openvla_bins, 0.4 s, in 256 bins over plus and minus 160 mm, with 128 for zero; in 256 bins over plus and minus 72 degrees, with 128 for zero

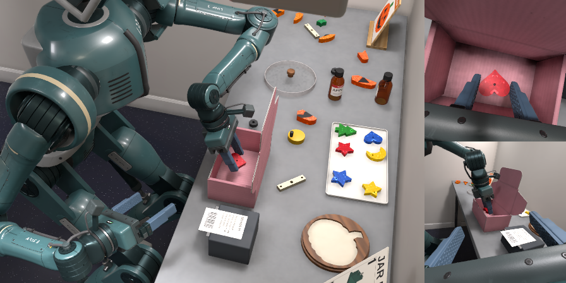R -128 134 1224, 68 -47 57, 68 12 -72, 110. L 61 44 1460, 39 72 57, -27 68 -68, 49. Base. Camera 1127, 1 -71 -71

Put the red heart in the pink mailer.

128 128 128 128 128 128 255 131 147 145 128 128 128 95 128 128 128
